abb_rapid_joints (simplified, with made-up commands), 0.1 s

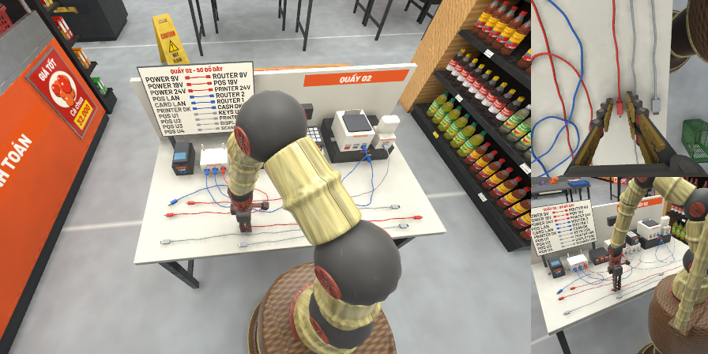R joints -13 13 43 107 0 16 -59, 444 95 826, 0 0 -100, -95 31 0, 26. Torso joints 253. Base. Camera 45 167 1734, 54 -21 -82, -36 -93 0
MoveAbsJ [-12.8,13.2,43.4,106.6,0.2,16.5,-59.4], v10, fine, tool0;
g_MoveTo 26.2;
Set_torso [252.6];
Set_base [0.0,0.0,0.0];

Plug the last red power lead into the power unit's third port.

MoveAbsJ [-12.9,13.3,43.6,106.7,0.3,16.1,-59.4], v20, fine, tool0;
g_MoveTo 25.8;
Set_base [-0.1,0.0,0.0];
